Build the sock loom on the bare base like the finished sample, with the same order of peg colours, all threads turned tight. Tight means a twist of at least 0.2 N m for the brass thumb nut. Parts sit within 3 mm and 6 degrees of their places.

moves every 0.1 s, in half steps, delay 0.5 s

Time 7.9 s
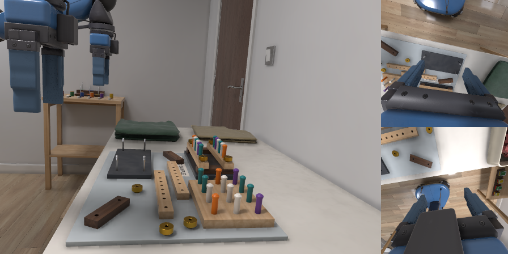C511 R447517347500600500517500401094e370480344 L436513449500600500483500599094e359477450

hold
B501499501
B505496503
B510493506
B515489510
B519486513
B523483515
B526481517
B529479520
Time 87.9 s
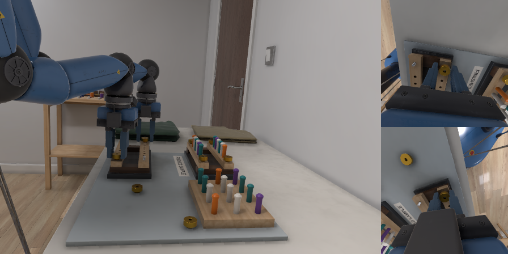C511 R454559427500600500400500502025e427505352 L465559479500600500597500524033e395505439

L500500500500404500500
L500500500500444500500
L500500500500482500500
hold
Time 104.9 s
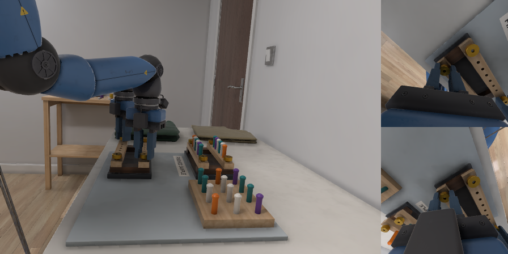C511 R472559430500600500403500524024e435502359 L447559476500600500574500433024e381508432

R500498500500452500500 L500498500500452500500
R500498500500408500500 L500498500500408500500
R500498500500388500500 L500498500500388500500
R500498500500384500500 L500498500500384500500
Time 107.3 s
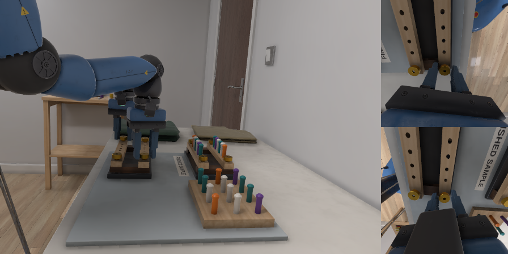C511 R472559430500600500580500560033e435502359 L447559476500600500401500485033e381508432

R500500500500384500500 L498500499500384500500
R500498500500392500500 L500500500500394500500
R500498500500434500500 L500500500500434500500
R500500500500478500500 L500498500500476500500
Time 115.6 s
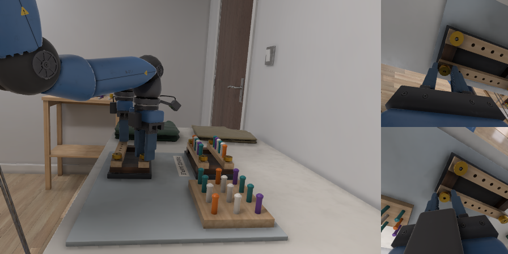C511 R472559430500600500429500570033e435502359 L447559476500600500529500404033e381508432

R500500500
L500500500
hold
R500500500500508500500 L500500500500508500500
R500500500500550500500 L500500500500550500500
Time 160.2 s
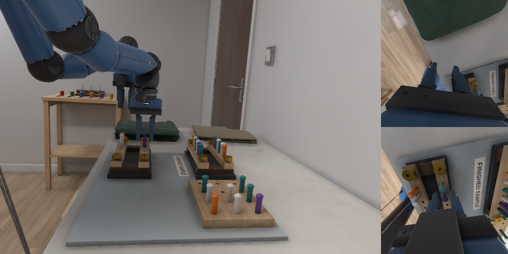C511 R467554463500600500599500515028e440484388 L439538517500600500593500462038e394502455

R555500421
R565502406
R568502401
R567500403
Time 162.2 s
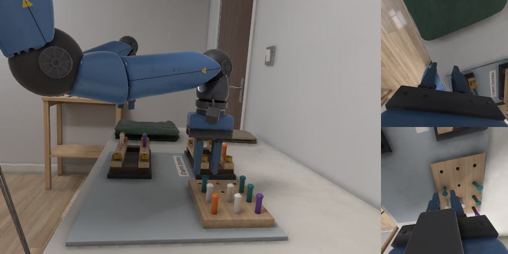C511 R511557399500600500599500515028e448501351 L439538517500600500593500462038e394502455

hold
R500500500500500500471
hold
hold
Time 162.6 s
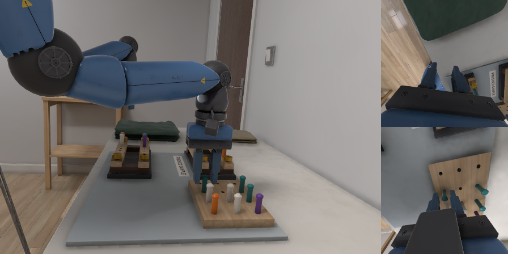C511 R512562399500600500599500515028e448501351 L439538517500600500593500462038e394502455

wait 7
R498492499
R497480501
R496458502
R495432504
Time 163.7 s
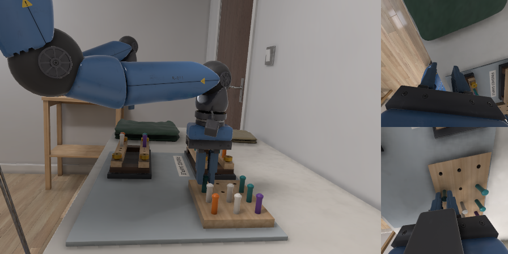C511 R512562399500600500599500515014e448501351 L439538517500600500593500462038e394502455

R480426518
R455440538
R434464558
R416484575
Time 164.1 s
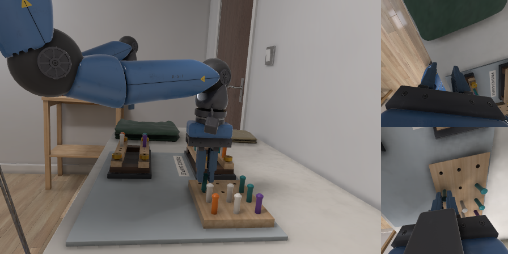C511 R511559399500600500599500515013e447501351 L439538517500600500593500462038e394502455

R408496584
R405500585
R406500583
R406500583
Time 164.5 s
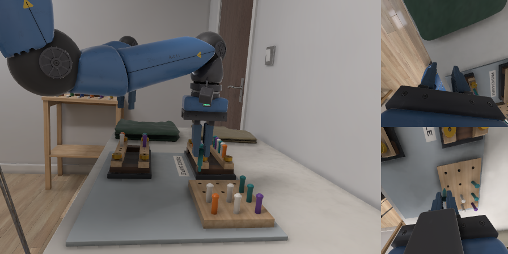C511 R506545403500600500599500515013e446501352 L440538517500600500593500462038e394502455

R405502585
R405504585
R410508581
R419514575
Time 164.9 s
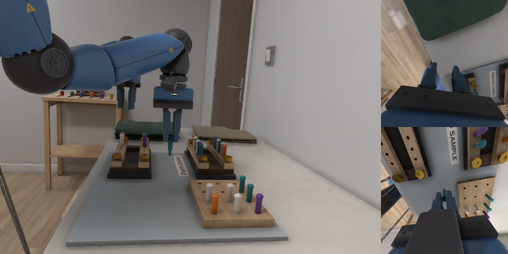C511 R484544423500600499599500515013e439501360 L439538517500600500593500462038e394502455

R436514559
R454510540
R474506524
R488502512
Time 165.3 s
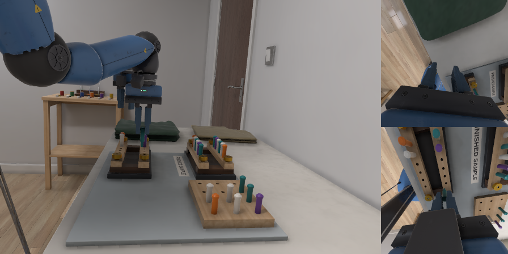C511 R464544442500600499599500515013e434497370 L439538517500600500593500462038e394502455

hold
R500500500
hold
hold
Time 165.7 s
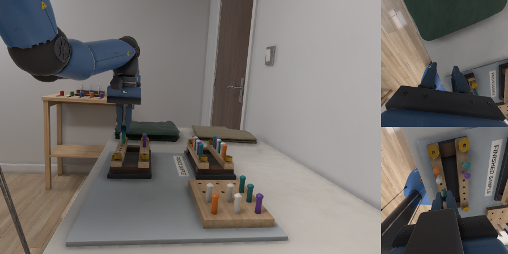C511 R451547453500600499599500515013e432495376 L439538517500600500593500462038e394502455

hold
hold
R500506500
R500514500
R500518500
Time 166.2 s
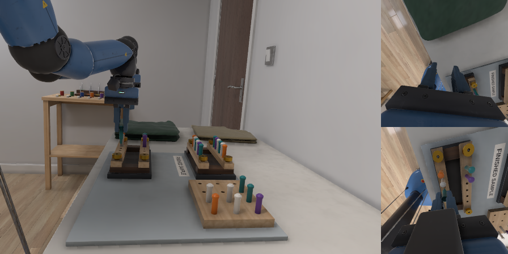C511 R450547455500600500599500515013e431494377 L439538517500600500593500462038e394502455

R498520499
R498518499
R501516498
R500514500
R500510500
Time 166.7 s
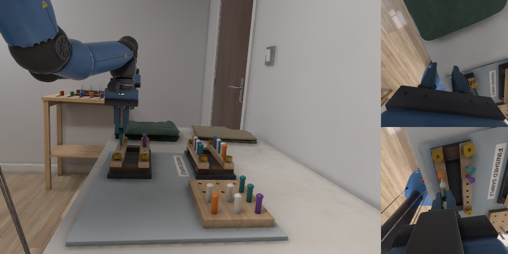C511 R450549455500600500599500515013e431494377 L439538517500600500593500462038e394502455

R500506500
hold
hold
R500500500500500500515
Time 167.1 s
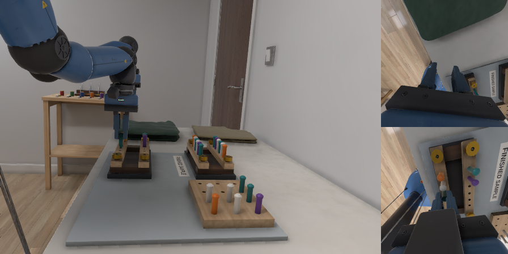C511 R450553455500600500599500515013e431494377 L439538517500600500593500462038e394502455

hold
hold
hold
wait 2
R498496499
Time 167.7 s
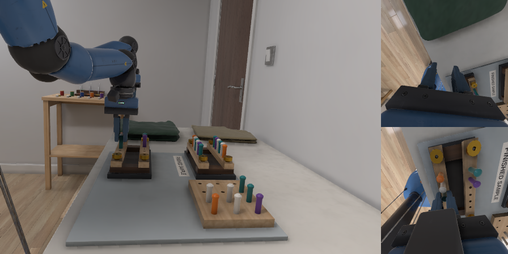C511 R450555455500600500599500515013e431494377 L439538517500600500593500462038e394502455

R498480499
R500464500
R502464497
R509472489
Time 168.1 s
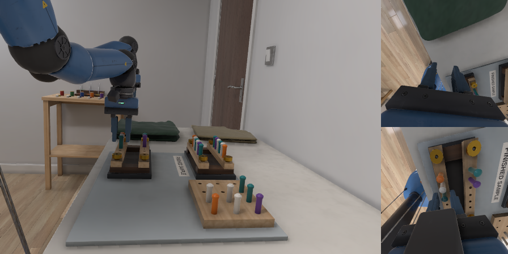C511 R450555455500600500599500515028e431494377 L439538517500600500593500462038e394502455

R529484468
R550494449
R567500429
R577500416
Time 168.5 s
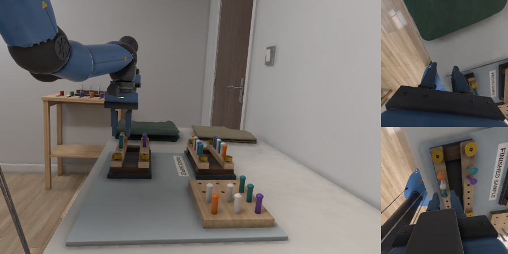C511 R450549455500600500599500515028e431494377 L439538517500600500593500462038e394502455

R581500411
R582500412
R582500412
R582500412
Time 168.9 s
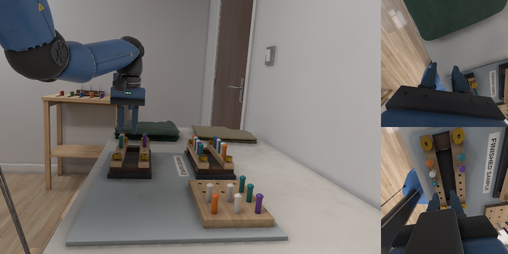C511 R460547444500600500599500515028e434498369 L439538517500600500593500462038e394502455

R582500412
R583502410
R585500411
R582500412
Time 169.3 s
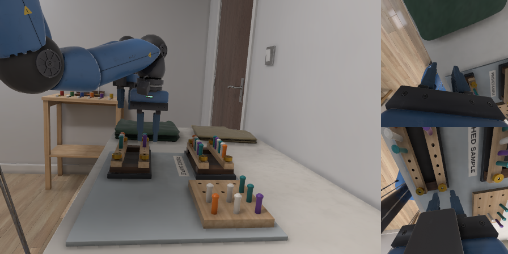C511 R476547427499600500599500515028e436502360 L439538517500600500593500462038e394502455

R575500420
R567504429
R551518447
R532534468
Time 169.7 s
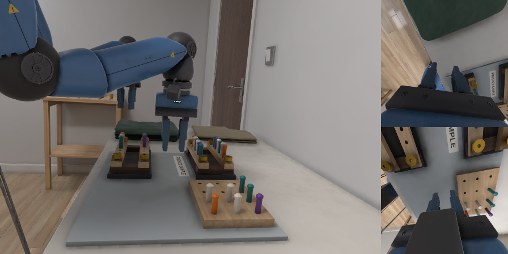C511 R497547404499600500599501515028e440504350 L439538517500600500593500462038e394502455

R517548484
R507556493
R501546498
R500530500
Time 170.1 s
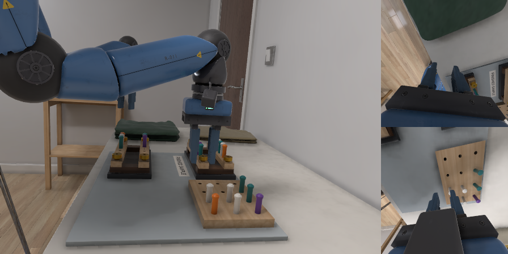C511 R511549389499600500599501515028e445503346 L439538517500600500593500462038e394502455

R500516500
R500506500
hold
hold
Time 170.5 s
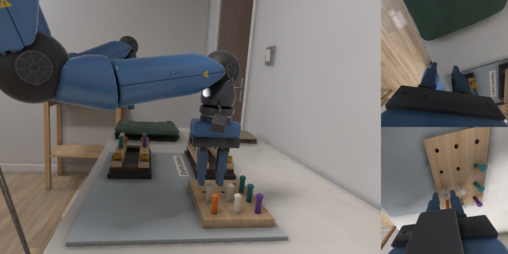C511 R513560386500600500599501515028e445503345 L439538517500600500593500462038e394502455

hold
R500500500500500500471
hold
hold
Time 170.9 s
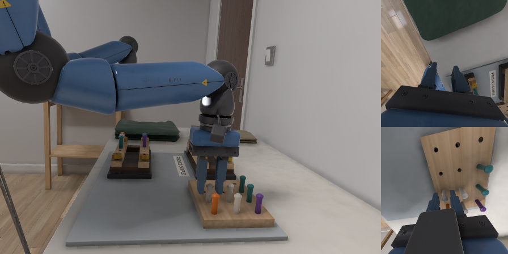C511 R513562386500600500599500515028e445503345 L439538517500600500593500462038e394502455

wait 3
R498490499
R498474499
R499454502
R496436507
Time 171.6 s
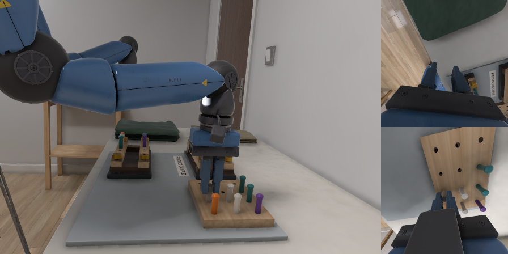C511 R513562386500600500599500515013e445503345 L439538517500600500593500462038e394502455

R484442523
R467464550500500500500
R451484576
R440496594
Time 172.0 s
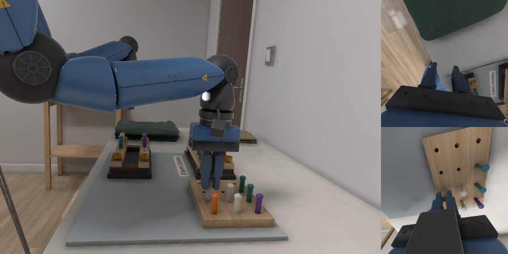C511 R513558386500600500599500515013e445503345 L439538517500600500593500462038e394502455

R432500604
R430500607
R430500607
R430500607
